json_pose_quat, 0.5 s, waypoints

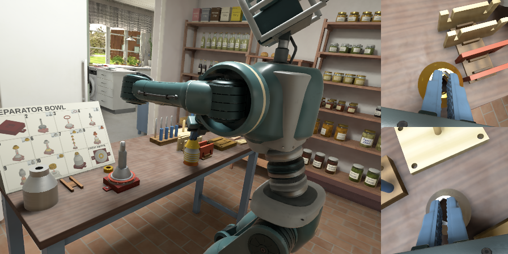R 544 -315 72, 55 -17 -82, -30 -95 0, 9. L 381 -83 124, 50 -27 -82, -49 -87 -1, 9. Base. Camera -256 727 470, 61 -74 -28, -75 -65 10
{"right": {"position": [0.544, -0.315, 0.072], "rotation": [0.045, 0.943, -0.145, 0.297], "gripper": 0.009}, "left": {"position": [0.381, -0.083, 0.124], "rotation": [0.072, 0.923, -0.242, 0.290], "gripper": 0.009}, "base": [0.000, 0.000, 0.000]}

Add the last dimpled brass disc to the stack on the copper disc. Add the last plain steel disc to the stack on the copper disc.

{"right": {"position": [0.544, -0.316, 0.072], "rotation": [0.044, 0.943, -0.146, 0.296], "gripper": 0.011}, "left": {"position": [0.379, -0.084, 0.106], "rotation": [0.077, 0.923, -0.241, 0.292], "gripper": 0.011}, "base": [-0.001, 0.000, 0.000]}
